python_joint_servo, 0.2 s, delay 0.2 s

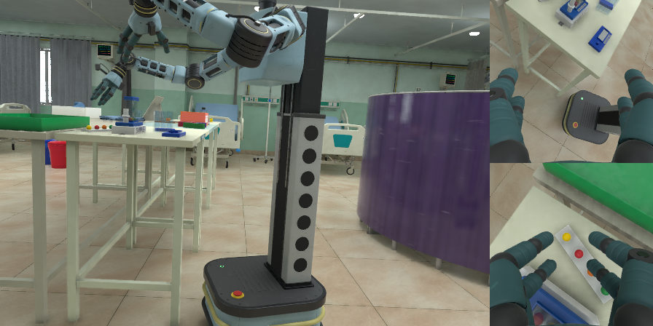R joints 48 48 -30 69 -112 69 -106, 651 -385 915, 52 24 -82, 33 -94 -7, 37, tips 19 -27 131, 19 26 131, -19 26 131, -19 -26 131. L joints 53 47 -32 100 -73 88 -110, 479 130 1065, 0 -76 -64, -90 -27 33, 112, tips 19 66 131, 19 -66 131, -19 -66 131, -19 66 131. Torso joints 674. Base. Camera 503 1279 896, -30 -95 -14, -95 29 6
right.servo_j([0.842, 0.832, -0.528, 1.199, -1.950, 1.212, -1.855])
right.gripper.move(0.037)
right.move_thumb(0.019, -0.027, 0.131)
right.move_index(0.019, 0.026, 0.131)
right.move_middle(-0.019, 0.026, 0.131)
right.move_ring(-0.019, -0.026, 0.131)
left.servo_j([0.921, 0.827, -0.554, 1.752, -1.268, 1.531, -1.924])
left.gripper.move(0.112)
left.move_thumb(0.019, 0.066, 0.131)
left.move_index(0.019, -0.066, 0.131)
left.move_middle(-0.019, -0.066, 0.131)
left.move_ring(-0.019, 0.066, 0.131)
torso.move(0.674)
base.move(0.000, 0.000, 0.000)

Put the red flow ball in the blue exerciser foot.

right.servo_j([0.866, 0.733, -0.603, 1.033, -2.052, 1.101, -1.868])
right.move_index(0.019, 0.026, 0.130)
right.move_middle(-0.019, 0.026, 0.130)
right.move_ring(-0.019, -0.026, 0.130)
left.servo_j([0.920, 0.827, -0.554, 1.753, -1.267, 1.531, -1.925])
